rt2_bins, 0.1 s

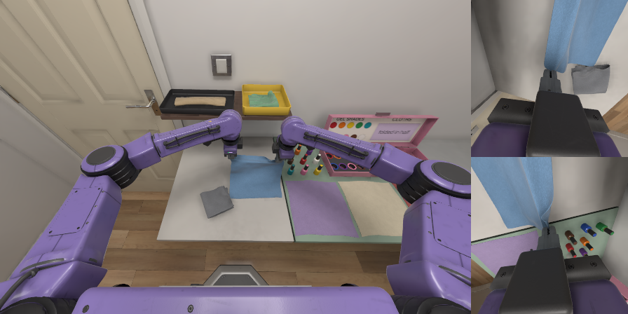R 572 -195 133, 18 0 -98, 98 1 18, 3. L 575 18 156, 18 0 -98, -98 0 -18, 2. Base. Head 0 50. Camera 128 0 679, 64 0 -77, 0 -100 0

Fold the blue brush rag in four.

0 129 127 121 127 124 131 252 129 128 120 128 125 125 250 128 128 128 128 128
